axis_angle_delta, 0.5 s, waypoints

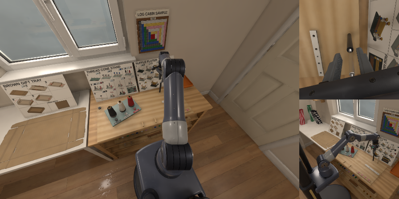R 667 -192 930, 1 0 -100, 97 23 1, 32. Base. Camera 14 130 1533, 60 -19 -78, -31 -95 0

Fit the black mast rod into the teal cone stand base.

position: 0.3 -0.1 -5.6; rotation: -0.75 0.49 -0.45 0.1
base: 0.0 0.0 0.0
